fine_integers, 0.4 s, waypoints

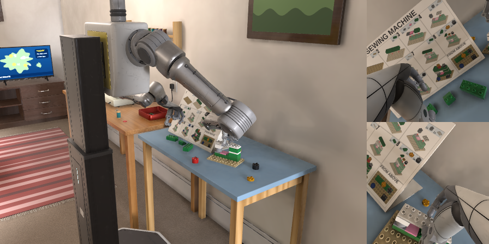R 515 -158 78, -2 11 -99, 96 29 1, 14, tips 16 30 121, 18 71 122, 7 48 68, -11 47 60. L 411 160 113, 0 0 -100, -100 -1 0, 29, tips 15 -20 122, 17 -82 123, 7 -47 80, -11 -43 71. Base. Camera -511 -1299 687, 53 79 -31, 83 -56 -1
51490,-15830,7768,-18253,-24492,-1211,1366,1634,2972,12127,1786,7102,12236,686,4815,6776,-1074,4651,6020,41054,16000,11283,-22299,22116,-25,2855,1461,-1958,12200,1683,-8162,12337,670,-4703,8025,-1082,-4333,7132,0,0,0

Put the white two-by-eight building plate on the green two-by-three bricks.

51389,-15894,6631,-18255,-24419,-1090,0,1732,4161,11823,1988,5942,11784,683,4817,6766,-1075,4651,5989,41238,16148,11520,-22402,22025,-8,2894,1494,-1973,12133,1697,-8202,12327,671,-4705,8036,-1080,-4333,7142,8,2,0
